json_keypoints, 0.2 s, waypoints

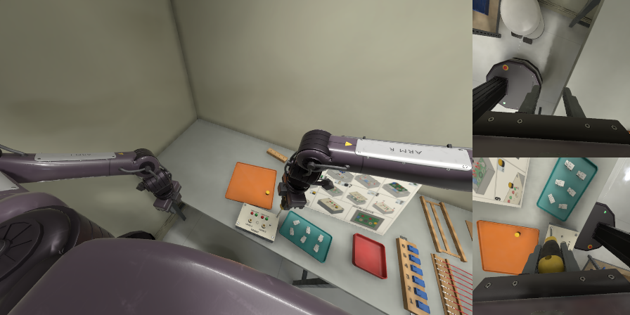R 415 -59 209, 0 -1 -100, -95 -32 0, 33. L 292 366 103, 0 0 -100, 99 12 0, 42. Base. Head 20 50. Camera 127 29 756, 60 22 -77, 34 -94 0
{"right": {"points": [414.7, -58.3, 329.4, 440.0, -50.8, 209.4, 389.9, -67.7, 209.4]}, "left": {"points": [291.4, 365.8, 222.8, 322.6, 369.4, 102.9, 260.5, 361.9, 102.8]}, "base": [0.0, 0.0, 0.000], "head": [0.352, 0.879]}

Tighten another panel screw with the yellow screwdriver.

{"right": {"points": [414.7, -58.4, 329.8, 424.6, -56.0, 209.8, 405.2, -62.6, 209.8]}, "left": {"points": [291.5, 365.9, 222.8, 322.6, 369.5, 102.8, 260.5, 362.0, 102.7]}, "base": [0.0, 0.1, 0.000]}
